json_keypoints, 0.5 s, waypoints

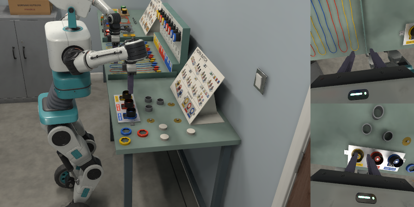R 344 -121 79, 0 0 -100, -14 -99 0, 35. L 330 195 131, 0 0 -100, -13 -99 0, 60. Base. Camera -80 -1683 937, 30 81 -50, 95 -32 5
{"right": {"points": [344.2, -121.7, 198.9, 348.0, -94.1, 79.0, 340.4, -148.7, 78.8]}, "left": {"points": [330.5, 194.6, 251.1, 324.9, 154.9, 131.1, 335.3, 234.4, 131.1]}, "base": [0.0, 0.0, 0.000]}

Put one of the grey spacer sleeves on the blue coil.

{"right": {"points": [415.4, -225.2, 188.2, 421.0, -186.4, 68.2, 410.2, -263.8, 68.1]}, "left": {"points": [330.6, 194.3, 251.3, 325.0, 154.6, 131.3, 335.4, 234.2, 131.4]}}
